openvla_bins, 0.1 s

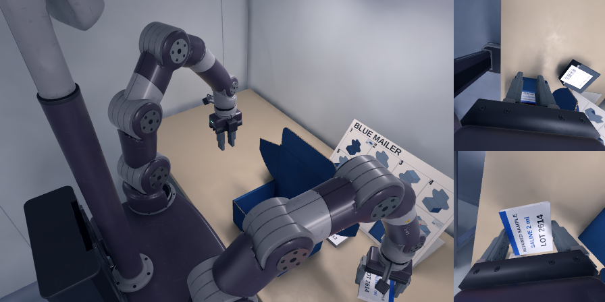R 396 351 867, 3 75 66, -92 -24 32, 83. L -2 -24 1103, 2 76 65, 85 -35 39, 28. Base. Camera 951, -3 -75 -66

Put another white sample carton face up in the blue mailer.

116 124 125 130 137 137 218 128 128 128 128 128 128 76 128 128 128
